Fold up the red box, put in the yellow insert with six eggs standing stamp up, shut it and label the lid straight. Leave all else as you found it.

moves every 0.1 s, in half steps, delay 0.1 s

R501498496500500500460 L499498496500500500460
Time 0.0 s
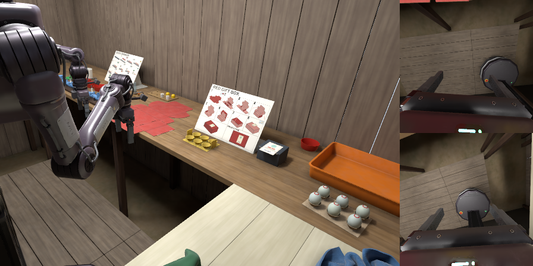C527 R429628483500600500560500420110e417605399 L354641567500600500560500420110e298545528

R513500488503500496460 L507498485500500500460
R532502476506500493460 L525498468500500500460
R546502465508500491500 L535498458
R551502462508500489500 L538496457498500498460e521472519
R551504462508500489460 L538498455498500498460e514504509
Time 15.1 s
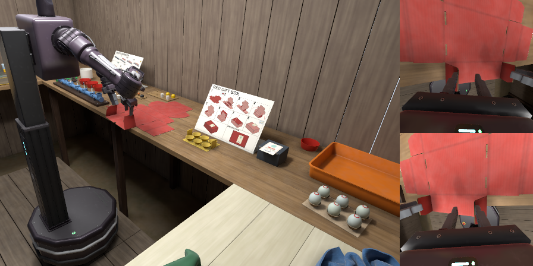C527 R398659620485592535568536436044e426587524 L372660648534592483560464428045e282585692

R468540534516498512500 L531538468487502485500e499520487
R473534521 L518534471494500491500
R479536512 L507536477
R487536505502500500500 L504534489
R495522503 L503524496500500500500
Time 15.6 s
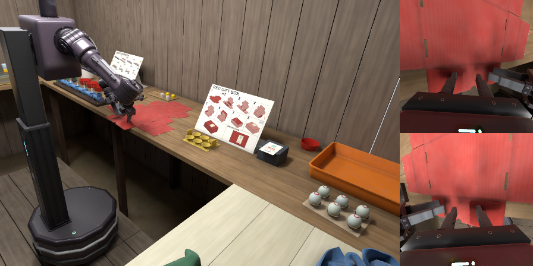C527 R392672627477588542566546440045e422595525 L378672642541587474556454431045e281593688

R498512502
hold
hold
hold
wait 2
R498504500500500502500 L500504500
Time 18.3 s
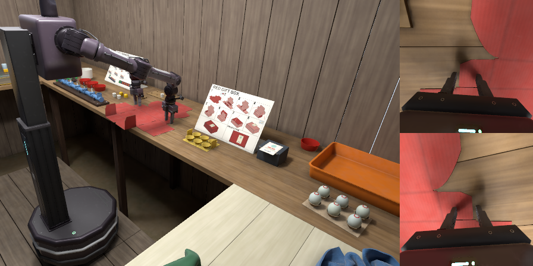C527 R458678638494600506568508427045e427580576 L394678707506600493568491427045e330576681

hold
R486502507 L503502486
R478500516 L509500477
R478500516 L509500477
L503498486
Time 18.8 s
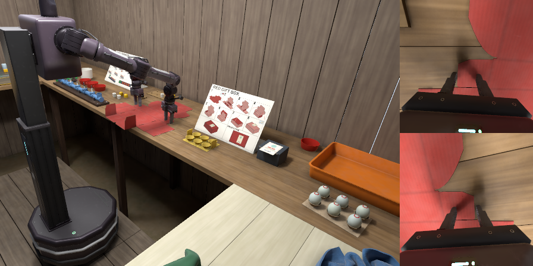C527 R457678640495600506568507427046e426580577 L395678706505600495568492427047e331576680

R488494508 L503494486498500498500
R488486508504498501500 L503486486499500496500
R486476507506498501500 L505476485
R484468509506500499500 L506468483499500494500
R481460512506500499500 L510460480502502492500
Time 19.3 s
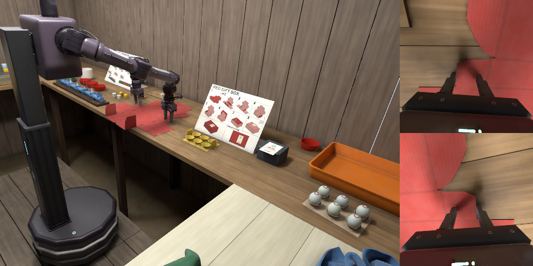C527 R457676640496600506569507428047e427580575 L396676706505600496569493428048e329575683

R476454519508498500500 L516454475500502492500
R467448530514498503500 L526450465497500487500
R457448538521498506500 L534450456492502482500
R447460550526498512500 L545460442487504475507
R441478557530496514500 L553476433481504472500
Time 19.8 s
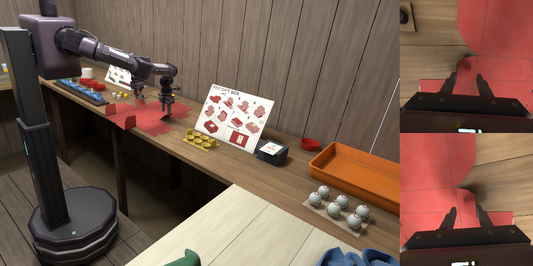C527 R452663645497599514569512429047e431577567 L400663701514599497567488427048e321571689

R436502560529496518500 L555502432479504471500e488522499
R441528555526496520500 L550528439477504475500
R452548545524496521500e485532501 L539548449476504479500
R462560533518496520500 L529560461479502483500
R468542534516498513500 L530542465486502487500
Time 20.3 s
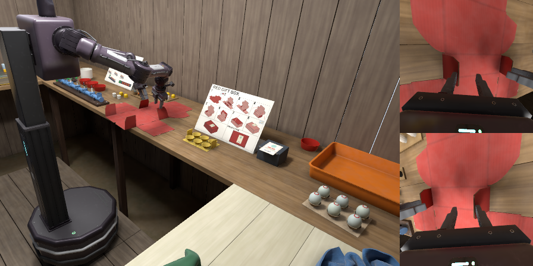C527 R438662659483591537567538437045e430583564 L413662686536591480559462429045e318576689

R471534521 L516532471495502493500
R478534510 L507534477
R487534505 L503534486
R494522501 L501524494
R496512499
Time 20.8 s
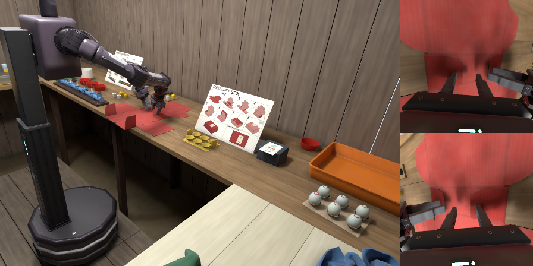C527 R432673665477588543566546440044e425588568 L419673680541588475556454431045e322583684

hold
hold
hold
hold
hold
R496504497 L498504500
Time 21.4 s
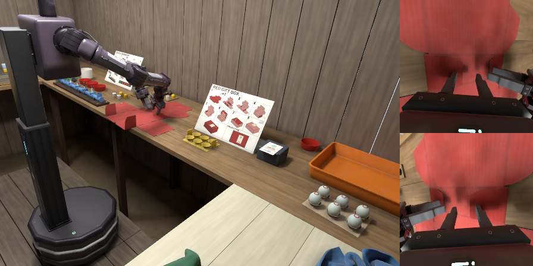C527 R432673665478588543566546440044e425588569 L419673680541588475556455431045e323582683

R508464483492500498500 L486464509503498507500
R520420463485500495500 L466420524505498513500
R523406439483502492500 L439406526507498514500e464450546
R514424415483502492500 L414424521509500516500e450454543
R506460393483502492500 L392460516510500519500e440470534
